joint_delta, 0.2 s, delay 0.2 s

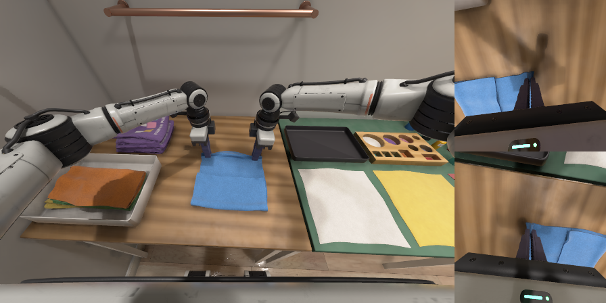R joints 94 23 -112 79 99 -68 -34, 527 -111 796, 2 5 -100, -100 4 -1, 5. L joints 77 19 -85 72 80 -84 -40, 541 79 796, 1 -6 -100, 100 -4 1, 5. Torso joints 314. Base. Head 0 50. Camera 146 0 1279, 64 0 -76, 0 -100 0

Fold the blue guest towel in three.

R495503498506499504502495 L498498497499500497501495 B500500500
